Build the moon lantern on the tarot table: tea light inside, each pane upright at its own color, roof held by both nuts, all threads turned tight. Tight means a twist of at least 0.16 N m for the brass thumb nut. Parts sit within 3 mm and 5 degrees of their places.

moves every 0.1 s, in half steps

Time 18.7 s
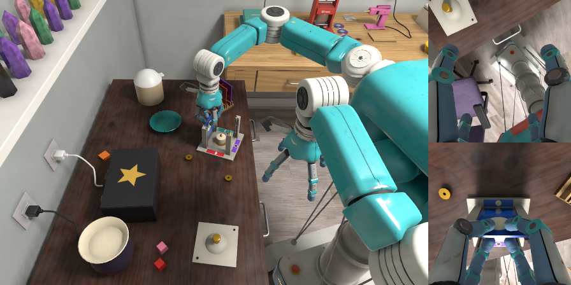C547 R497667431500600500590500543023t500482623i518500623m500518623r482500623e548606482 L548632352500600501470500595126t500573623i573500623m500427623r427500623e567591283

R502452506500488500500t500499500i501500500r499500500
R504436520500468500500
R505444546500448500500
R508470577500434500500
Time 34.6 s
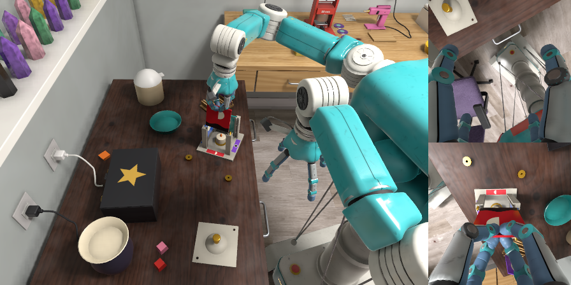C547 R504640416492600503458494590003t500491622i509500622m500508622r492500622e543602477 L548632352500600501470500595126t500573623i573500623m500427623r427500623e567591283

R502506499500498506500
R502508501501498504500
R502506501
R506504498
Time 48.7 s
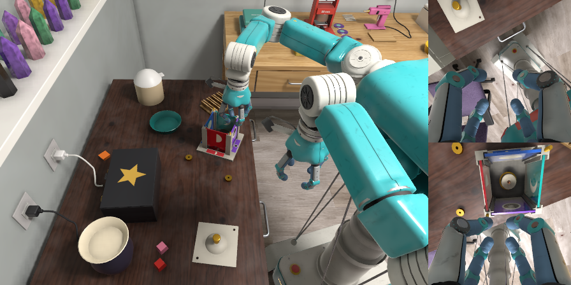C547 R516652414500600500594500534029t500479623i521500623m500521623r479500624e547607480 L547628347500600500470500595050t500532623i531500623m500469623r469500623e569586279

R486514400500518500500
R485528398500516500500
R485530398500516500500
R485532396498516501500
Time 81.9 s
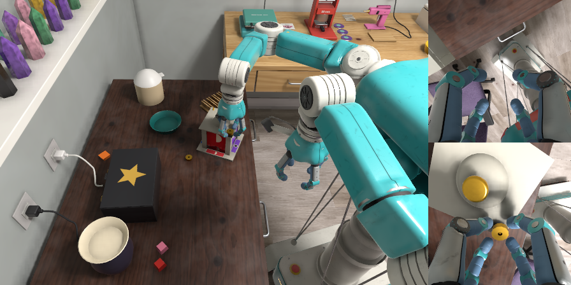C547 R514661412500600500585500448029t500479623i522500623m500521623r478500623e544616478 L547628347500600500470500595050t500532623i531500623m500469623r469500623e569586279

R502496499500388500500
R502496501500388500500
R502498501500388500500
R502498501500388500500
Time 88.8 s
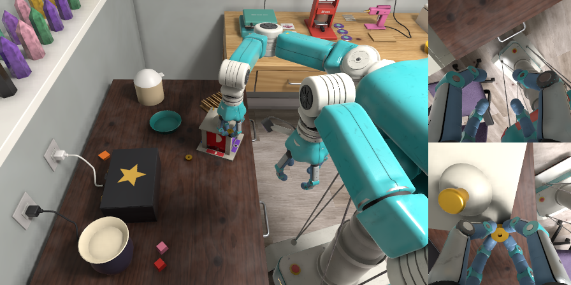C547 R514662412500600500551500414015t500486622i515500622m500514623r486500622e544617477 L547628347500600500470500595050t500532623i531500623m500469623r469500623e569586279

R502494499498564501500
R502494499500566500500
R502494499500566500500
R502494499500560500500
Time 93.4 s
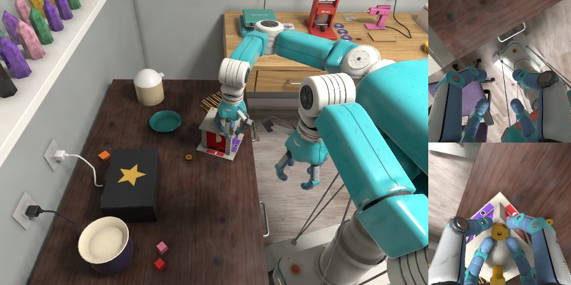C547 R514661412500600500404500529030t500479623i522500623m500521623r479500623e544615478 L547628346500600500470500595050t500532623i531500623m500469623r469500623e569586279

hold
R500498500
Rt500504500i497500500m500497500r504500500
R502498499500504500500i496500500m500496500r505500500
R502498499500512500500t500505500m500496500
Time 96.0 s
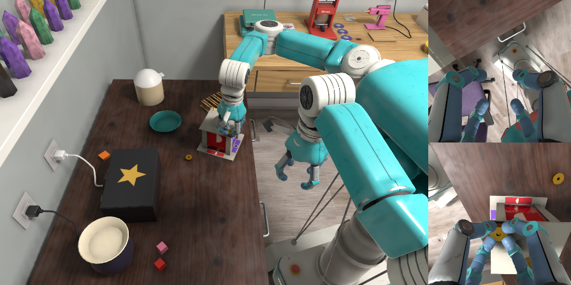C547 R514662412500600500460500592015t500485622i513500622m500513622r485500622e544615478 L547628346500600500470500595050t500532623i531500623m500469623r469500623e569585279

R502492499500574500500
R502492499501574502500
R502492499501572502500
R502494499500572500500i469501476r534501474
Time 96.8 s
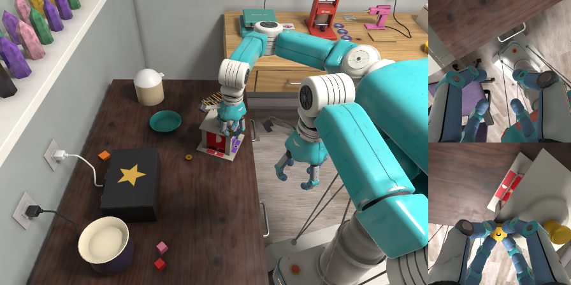C547 R514662412500600500562500579015t500485622i513500622m500513622r485500622e544616478 L547628346500600500470500595050t500532623i531500623m500469623r469500623e569585279

R502494501500574500500i469501476r534501474
R502496499500478500500i469502476r534502474
Ri469502476r534502474
Ri469502476r534502474
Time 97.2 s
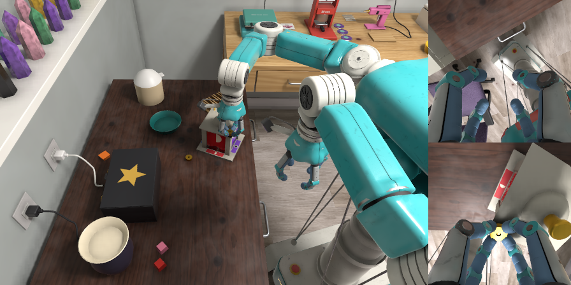C547 R514662412500600500565500576015t500485622i513500622m500513622r485500622e544616477 L547628347500600500470500595050t500532623i531500623m500469623r469500623e569585279

Ri469502476r534502474
Ri469502476r534502474
R502496501501506502500i469502476r534502474
R502496501501520502500i469502476r534502474
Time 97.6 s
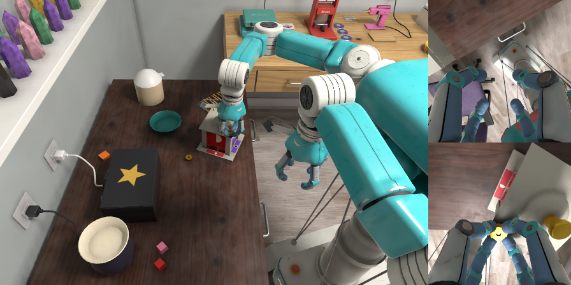C547 R514662412500600500566500575015t500485622i513500622m500513622r485500622e544616478 L547628347500600500470500595050t500532623i531500623m500469623r469500623e569585279

R502496499500532500500i469502476m501468475r534502474
R502496499500536500500i469502476m501468475r534502474
R502496501500532500500i469502476m501468475r534502474
R502496501500518500500i469502476m501468475r534502474
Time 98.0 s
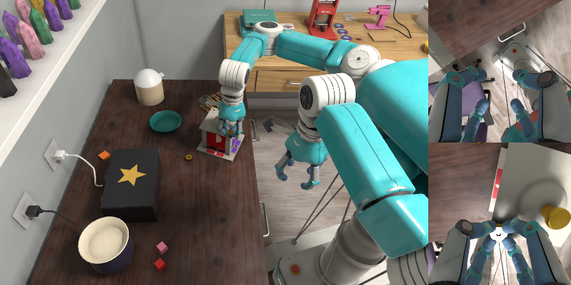C547 R514662412500600500582500558015t500485622i513500622m500513622r485500622e544616478 L547628346500600500470500595050t500532623i531500623m500469623r469500623e569585279

Ri469502476m501468475r534502474
Ri469502476m501468475r534502474
Ri469502476m501468475r534502474
Rt500516491i479502487m501479486r523502486
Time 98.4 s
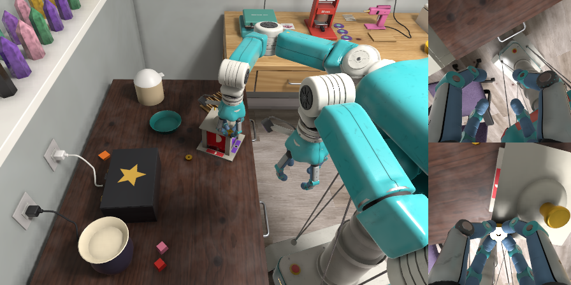C547 R514662412500600500583500556015t500485622i513500622m500513622r485500622e544616478 L547628346500600500470500595050t500532623i531500623m500469623r469500623e569585279

Rt500503498i496500498m500496498r504500498
Rt500499500i501500500m500501500r499500500
Rt500498500i502500500m500502500r498500500
Rt500497500i503500500m500503500r497500500
Rt500497500i503500500m500503500r497500500
Rt500497500m500503500
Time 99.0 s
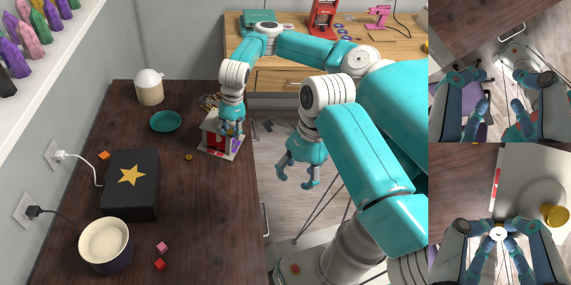C547 R514662412500600500583500556024t500480623i518500622m500517623r481500623e544616478 L547628346500600500470500595050t500532623i531500623m500469623r469500623e569585279

Ri503500500m500504500r497500500
Ri503500500m500504500
Rt500499500
R502490499i502500500
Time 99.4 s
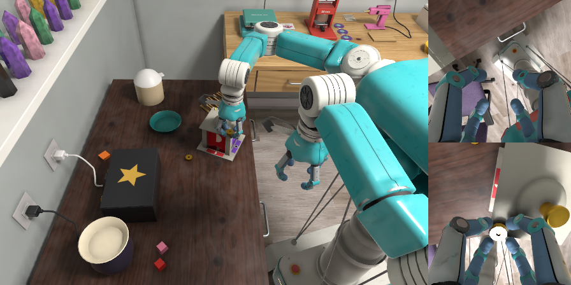C547 R514661412500600500583500556029t500479623i520500622m500521623r479500623e544616478 L547628347500600500470500595050t500532623i531500623m500469623r469500623e569585279

R502474499i502500501
R496460499500494500500t500498500i503500501m500502500r498500500
R479456498500478500500
R452462493500460500500
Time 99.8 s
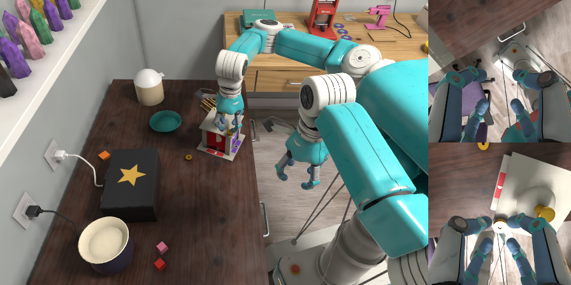C547 R510654412500600500577500564033t500477623i523500623m500523623r477500623e543614476 L547628347500600500470500595050t500532623i531500623m500469623r469500623e569585279

R419478488500440500500e467488459
R394498487500426500500e462488448
R388516487501416502500
R401538487499408502500
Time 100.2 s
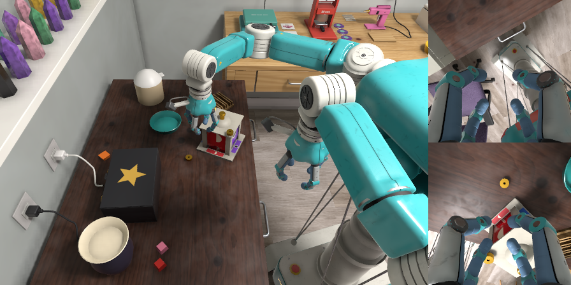C547 R489655408500600500531500595034t500476623i523500623m500523623r477500623e535612466 L547628346500600500470500595050t500532623i531500623m500469623r469500623e569585279

R427566492499406502500
R453588497501410502500
R479602500501418502500
R496596499500434500500
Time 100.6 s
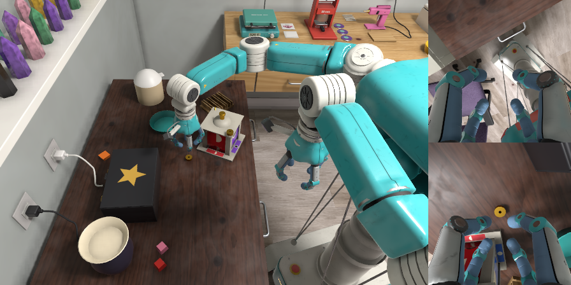C547 R480675408500600500470500595034t500476623i523500623m500523623r477500623e532620459 L547628346500600500470500595050t500532623i531500623m500469623r469500623e569585279

R500570500500460500500
R501540502499482502500
R502514501
R502500501500500500500
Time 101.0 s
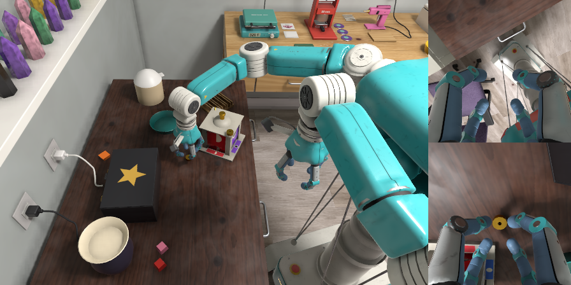C547 R480683408499600500458500591034t500476623i523500623m500523623r477500623e533624458 L547628347500600500470500595050t500532623i531500623m500469623r469500623e569585279

R502498499
hold
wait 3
R501498502
hold
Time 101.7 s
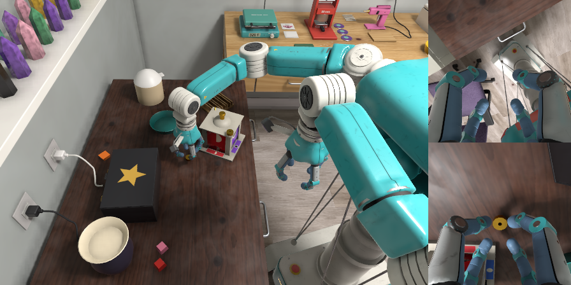C547 R480683408500600500458500591034t500476623i523500623m500523623r477500623e533624458 L547628346500600500470500595050t500532623i531500623m500469623r469500623e569585279

hold
hold
R502506499500498500500
R502516499
R502524499
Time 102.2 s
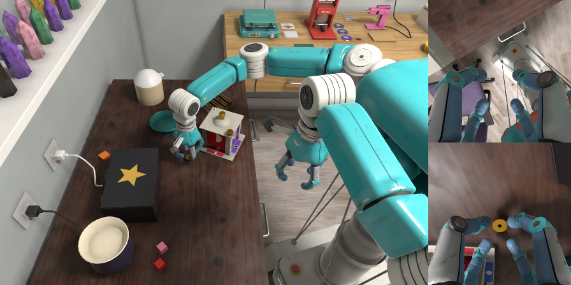C547 R480685408500600500457500590034t500476623i523500623m500523623r477500623e533625457 L547628346500600500470500595050t500532623i531500623m500469623r469500623e569585279

R500524500t500504500i496500500m500497500r504500500
R501516502i495500500m500496500r505500500
R502506499t500504500i495500500m500496500
R502500499t500504500i494500500m500496500r505500500
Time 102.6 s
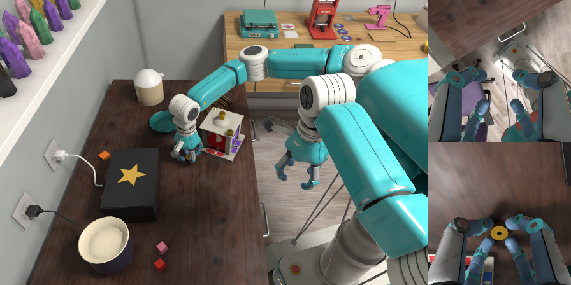C547 R480689408500600500457500590027t500480623i520500623m500520623r480500623e533627457 L547628346500600500470500595050t500532623i531500623m500469623r469500623e569585279

Rt500504500i494500500m500496500r505500500
Rt500504500i494500500m500496500r505500500
Rt500504500i499500499m500496500r501500500
Rt500499500m500498500
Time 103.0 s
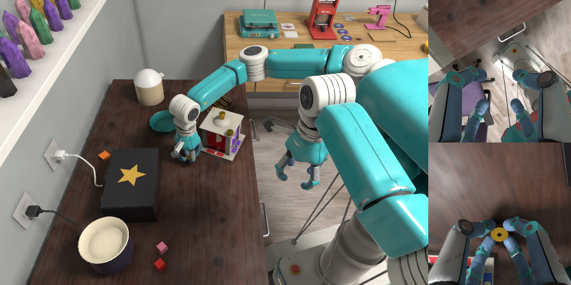C547 R480689408500600500457500590020t500484623i516500624m500517623r483500624e533627457 L547628346500600500470500595050t500532623i531500623m500469623r469500623e569585279

Rt500505498i490500496m500493497r509500496
R502496499t500510495i482500492m500486493r517500492
R502482499t500514492i478500488m500481489r521500488
R502462499500498500500
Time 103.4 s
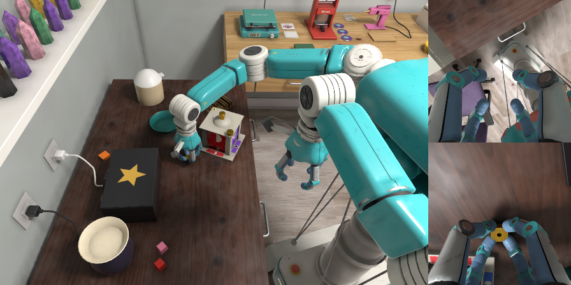C547 R480688407500600500457500590017t500485623i514500623m500515623r485500623e533627457 L547628346500600500470500595050t500532623i531500623m500469623r469500623e569585279

R502430499501494502500t500512493
R502404501500484500500
R506384505500456500500
R510380512500430500500
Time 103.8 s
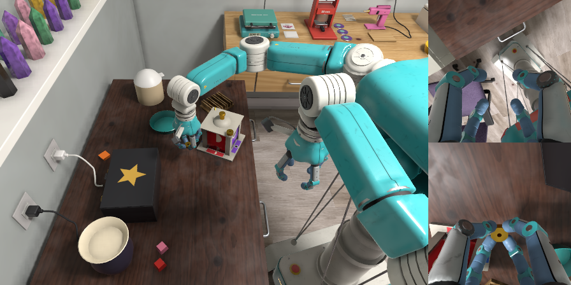C547 R480670408499600500443500582016t500485622i514500623m500515622r485500623e532618459 L547628346500600500470500595050t500532623i531500623m500469623r469500623e569585279

R521394529500416500500
R533414549500412500500
R546442572500412500500
R558464592500412500500
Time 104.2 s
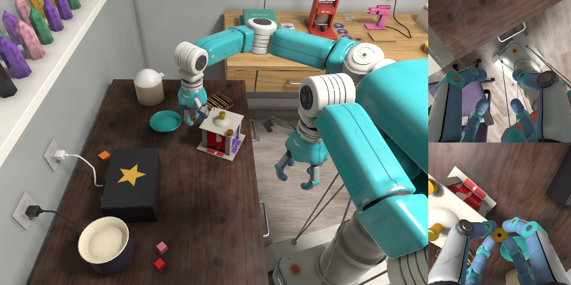C547 R486652418499600500405499533016t500485622i514500623m500515622r485500623e538608470 L547628346500600500470500595050t500532623i531500623m500469623r469500623e569585279

R566484600502416499500
R566496598502422499500
R552510581500434500500
R538520558499448498500
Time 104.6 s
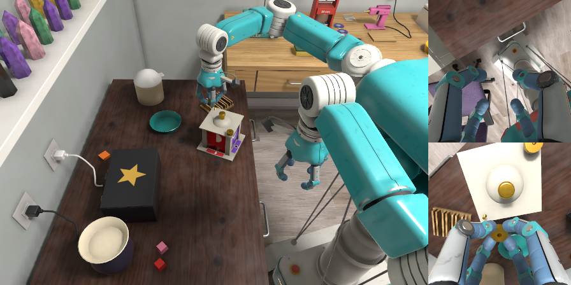C547 R499651438499600500403499477016t500485622i514500623m500515622r485500623e554602486 L547628347500600500470500595050t500532623i531500623m500469623r469500623e569585279

R522528531501470498500
R508528512502488499500
R503518503
hold
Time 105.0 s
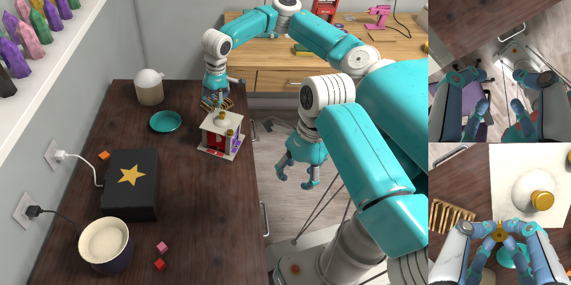C547 R502657442500600500407500464016t500485622i514500623m500515622r485500623e557601489 L547628346500600500470500595050t500532623i531500623m500469623r469500623e569585279

hold
hold
R500500500500498500500
R502504499498492501500
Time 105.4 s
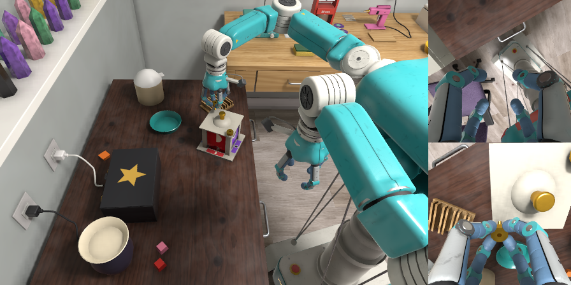C547 R501658442500600500407500462016t500485622i514500623m500515622r485500623e557601489 L547628346500600500470500595050t500532623i531500623m500469623r469500623e569585279

R504508499498486501500
R504506499500486500500
R502506499500486500500
R500506500500488500500
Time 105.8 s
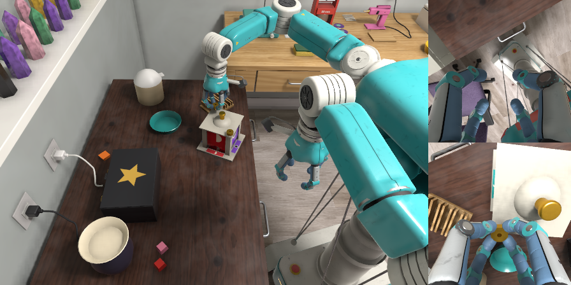C547 R502660441500600499412499453016t500485622i514500623m500515622r485500623e557602489 L547628346500600500470500595050t500532623i531500623m500469623r469500623e569585279

R501506502500488500500
R502496501500502500500
hold
hold
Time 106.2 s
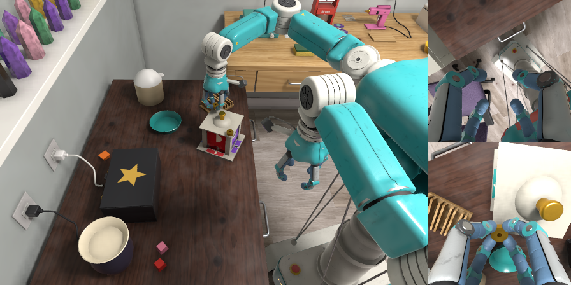C547 R502660442500600499412499453016t500485622i514500623m500515622r485500623e557602489 L547628346500600500470500595050t500532623i531500623m500469623r469500623e569585279

R502496499
hold
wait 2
R502498499
R502500499
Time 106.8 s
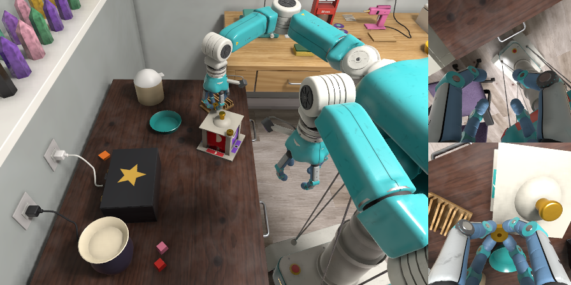C547 R502660442500600499412499453016t500485622i514500623m500515622r485500623e557602489 L547628347500600500470500595050t500532623i531500623m500469623r469500623e569585279

hold
R502502499
hold
R502500501
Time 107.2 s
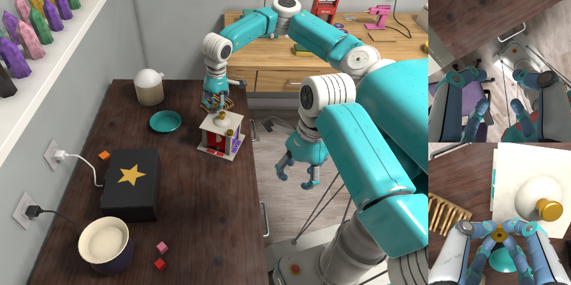C547 R502660441499600499412499453016t500485622i514500623m500515622r485500623e557602489 L547628347500600500470500595050t500532623i531500623m500469623r469500623e569585279

R502496501
R504492499t500510495i483499491m500485492r516499492
R503494497i482499490r517499491
R501498498t500512494i480499489m500483490r519499490
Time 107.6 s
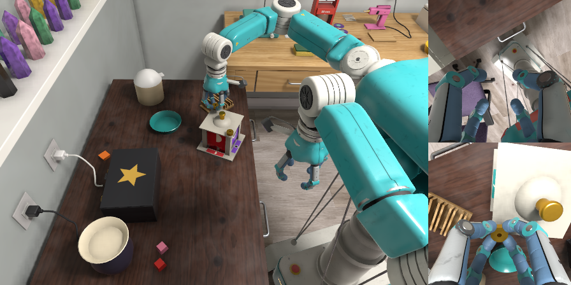C547 R502660441500600500412499453017t500485622i514500623m500515622r485500623e557602489 L547628347500600500470500595050t500532623i531500623m500469623r469500623e569585279

Ri480499489m500482490r520499489
R502500499i480499489r520499489
R502502499i480499489r519499489
hold
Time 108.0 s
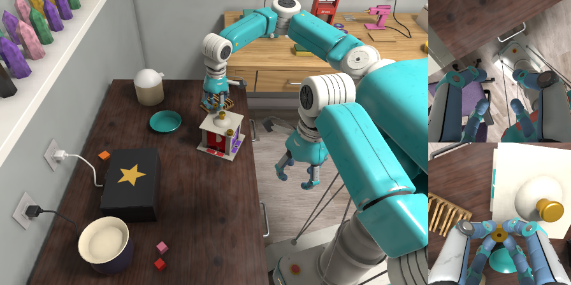C547 R502660441500600500412499453016t500485622i514500623m500515622r485500623e557603489 L547628347500600500470500595050t500532623i531500623m500469623r469500623e569585279

R502500499
hold
R502500499
R502500499
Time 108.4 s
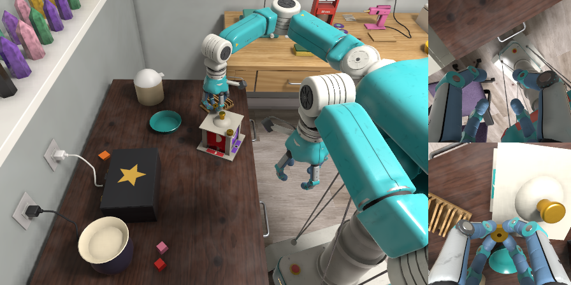C547 R502661441500600499412499453016t500485622i514500623m500515622r485500623e557603489 L547628347500600500470500595050t500532623i531500623m500469623r469500623e569585279

R502500499
R500500500
R500500500i480499489r520499490
R502500499i481499489r520499489
Ri481499489r520499489
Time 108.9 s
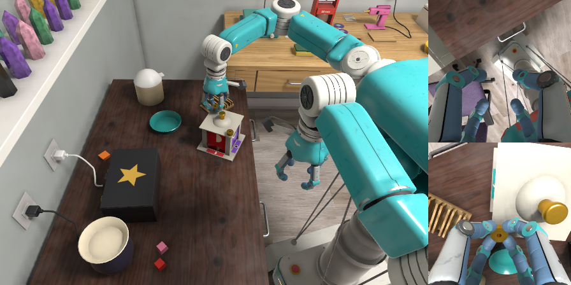C547 R502661442500600499412499453016t500485622i514500623m500515622r485500623e557603489 L547628347500600500470500595050t500532623i531500623m500469623r469500623e569585279

R502502501i481499489r520499489
Ri481499489r520499489
Ri481499489r520499489
R502500501i481499489r520499489
Ri481499489r520499489
Ri481499489r520499489
R502498499i481499489r520499489
Ri481498489r520499489
Ri481498489m499483490r520498489
Ri481498489m499483490r520498489
Ri481498489m499483490r520498489
R502498499500506500500i481498489m499483490r520498489
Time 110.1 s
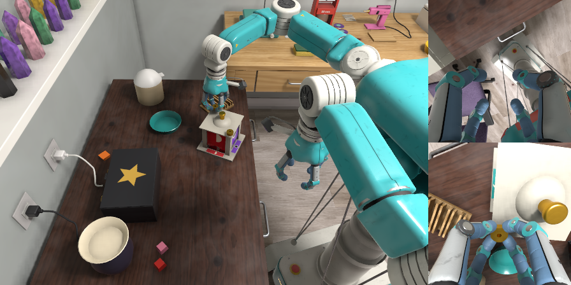C547 R502661442500600499412499453016t500485622i514500623m500515622r485500623e557603489 L547628347500600500470500595050t500532623i531500623m500469623r469500623e569585279

R502498499500540500500i481498489m499483490r520498489
R502498501500574500500i481498489m499483490r520498489
R502498501498592501500i481498489m499483490r520498489
R502500501498596501500i481498489m499482490r520498489
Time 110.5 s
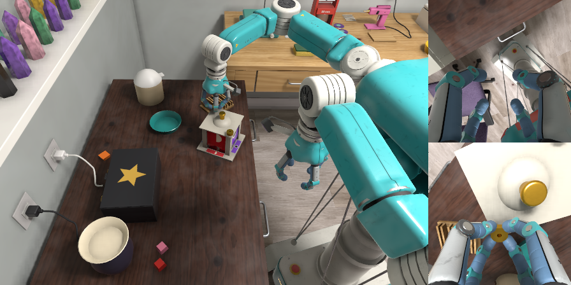C547 R502661442499600499400499505016t500485622i514500623m500515622r485500623e557603489 L547628346500600500470500595050t500532623i531500623m500469623r469500623e569585279

R502500499500596500500i481498489m499482490r520498489
R502498499500598500500i481498489m499482490r520498489
R502498501500596500500i481498489m499482490r520498489
R502500501499596498500i481498489m499482490r520498489
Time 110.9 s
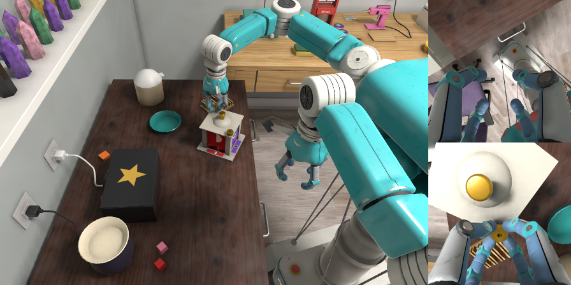C547 R502661442499600500427500569016t500485622i514500623m500515622r485500623e557603489 L547628346500600500470500595050t500532623i531500623m500469623r469500623e569585279

R502500499499596498500i481498489m499482490r520498489
R502498499498596501500i480498489m499482490r519498489
R502498499498596501500i480498489m499482490r519498489
R502500499500596500500i480498489m499482490r519498489
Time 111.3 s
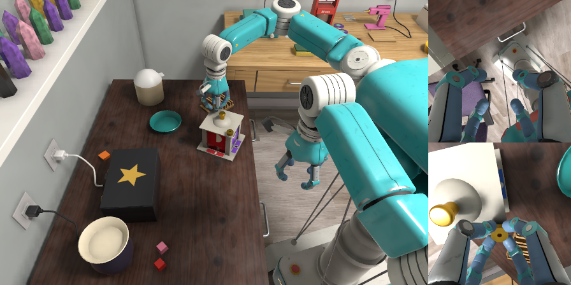C547 R501661442500600499489501599016t500485622i514500623m500515622r485500623e557603489 L547628347500600500470500595050t500532623i531500623m500469623r469500623e569585279

R502500499500598500500i480498489m499482490r519498489
R502498499500598500500i480498489m499482490r519498489
R502498499500596500500i480498489m499482490r519498489
R502500499500596500500i480498489m499482490r519498489
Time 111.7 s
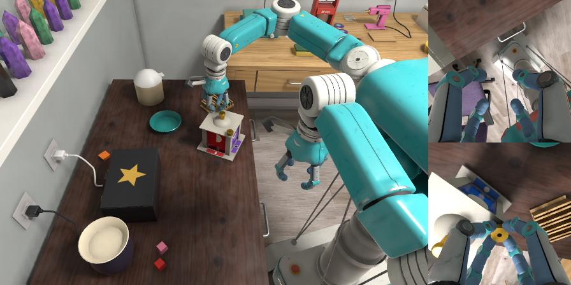C547 R501661442499600500557501582016t500485622i514500623m500515622r485500623e557603489 L547628347500600500470500595050t500532623i531500623m500469623r469500623e569585279

R502498499498596501500i480498489m499482490r519498489
R502498499498596499500i480498489m499482490r519498489
R502500499499596498500t500512493i480498489m499483490r519498490
R502500499500596500500i480498489m499483490r519498490
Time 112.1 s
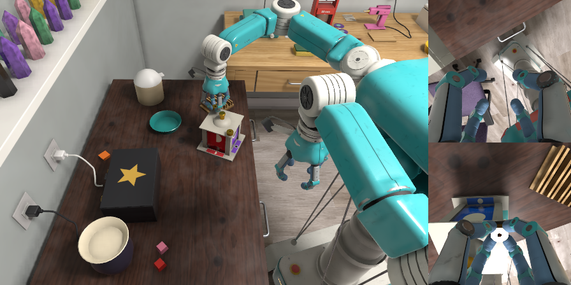C547 R502662442500600499597500526016t500485622i514500623m500515622r485500623e557603489 L547628347500600500470500595050t500532623i531500623m500469623r469500623e569585279

R502498499500596500500i480498489m499483490r519498490
R502498499498598501500i480498489m499483491r519498490
R502500499500598500500i480498489m499483491r519498490
R502500499500596500500i480498489m499483491r519498490
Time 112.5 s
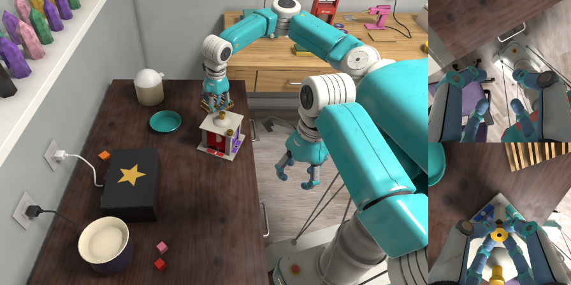C547 R502662442499600500590501456016t500485622i514500623m500515622r485500623e557603489 L547628347500600500470500595050t500532623i531500623m500469623r469500623e569585279

R502498499499596498500i480498489m499483491r519498490
R502498499498596501500i480498489m499483491r519498490
R502500499498596501500i480498489m499483490r519498489
R502498499500596500500i480498489m499483490r519498489
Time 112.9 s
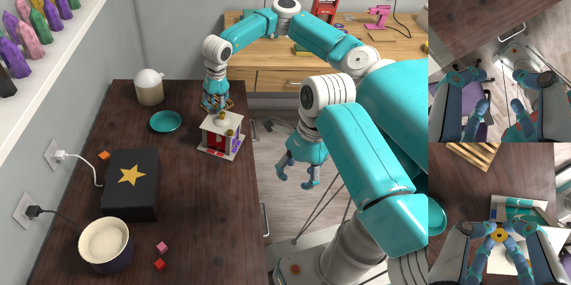C547 R502662442499600499540500408016t500485622i514500623m500515622r485500623e558603489 L547628347500600500470500595050t500532623i531500623m500469623r469500623e569585279

R502498499499596498500i480498489m499483490r519498489
R500498500500596500500t500509496i486498493m499488494r514498493
R502498499498596501500t500503499i496499499m500496499r504499499
R502498499498594501500t500499500i501500500m500501500r499500500
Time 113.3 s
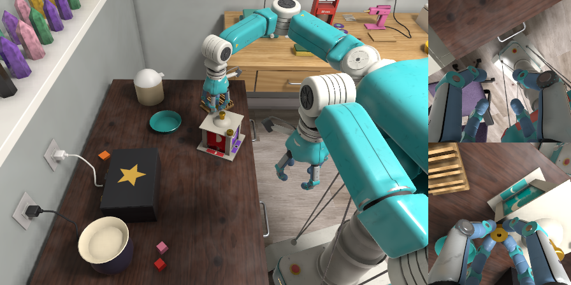C547 R502661442499600499471499404018t500484623i515500624m500516623r484500624e557603489 L547628347500600500470500595050t500532623i531500623m500469623r469500623e569585279

R500498500500570500500t500498500i502500500m500502500r498500500
R500496500500534500500t500497499i503500499m500503499r497500499
R502494499500482500500t500496500i504500500m500504500r496500500
R502494501500436500500t500497500i503500500m500502500r497500500
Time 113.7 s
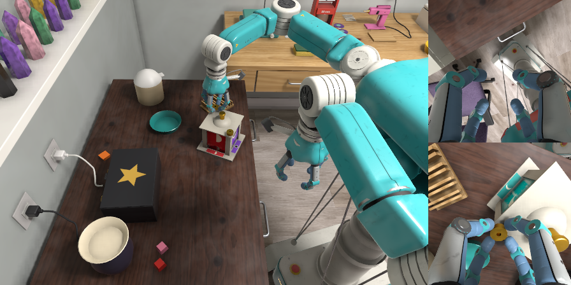C547 R502661441500600499462499407025t500481622i518500623m500519622r480500623e557603489 L547628347500600500470500595050t500532623i531500623m500469623r469500623e569585279

R501496502500410500500i504500500m500502500r497500500
R500496500500404500500m500502501
R502496499501404502500t500499501
R502496499501404502500
